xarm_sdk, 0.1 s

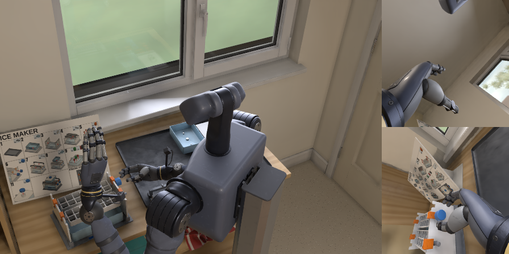R 515 -116 116, 43 90 0, 85 -41 -34, 50, tips 15 14 124, 24 79 125, 6 80 125, -10 40 66, -21 40 59. L 393 168 589, 73 -49 47, 56 4 -83, 96, tips 15 12 123, 21 -106 124, 4 -106 125, -13 -107 122, -28 -104 102. Base. Camera -402 930 1532, 39 -66 -64, -85 -53 3
right.set_servo_cartesian([515.1, -116.2, 115.6, -89.3, -70.1, -26.3])
right.set_gripper_position(445)
right.move_thumb(15.1, 14.2, 124.3)
right.move_index(23.6, 79.2, 125.3)
right.move_middle(5.8, 79.7, 125.2)
right.move_ring(-9.8, 40.1, 66.0)
right.move_little(-21.2, 39.6, 59.5)
left.set_servo_cartesian([392.5, 168.0, 588.6, -60.6, 17.5, -114.4])
left.set_gripper_position(850)
left.move_thumb(15.1, 12.0, 123.1)
left.move_index(21.1, -105.7, 124.2)
left.move_middle(4.0, -106.2, 125.3)
left.move_ring(-12.5, -106.9, 121.6)
left.move_little(-28.1, -104.4, 102.2)
base.move(0.0, 0.0, 0.0)

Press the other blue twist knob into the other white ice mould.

right.set_servo_cartesian([511.0, -119.8, 144.1, -93.8, -70.6, -21.6])
right.set_gripper_position(448)
right.move_thumb(15.3, 14.0, 124.3)
right.move_index(23.5, 78.9, 125.3)
right.move_middle(5.8, 80.5, 125.2)
right.move_ring(-9.9, 40.0, 65.9)
right.move_little(-21.8, 39.7, 59.0)
left.set_servo_cartesian([392.5, 167.7, 588.7, -60.6, 17.5, -114.4])
base.move(-0.1, -0.1, 0.0)
